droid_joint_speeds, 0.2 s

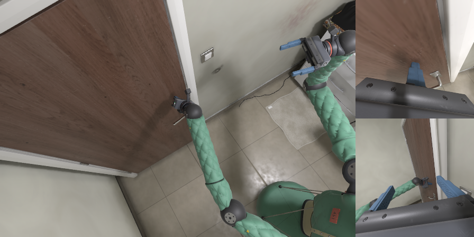R joints 40 62 33 122 -89 81 11, 516 -553 1575, 89 45 -7, 45 -90 -2, 110. L joints 84 -16 -64 48 44 -56 156, 996 -447 1231, 65 -49 -58, -74 -24 -62, 0. Torso joints 717. Camera 698 -25 2345, 22 -26 -94, -96 -25 -15

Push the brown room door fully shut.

[0.00, 0.00, 0.00, 0.02, 0.00, 0.00, 0.01, 0.00, 0.03, -0.02, -0.04, -0.05, 0.02, 0.05, 0.01, 1.00, 0.002]
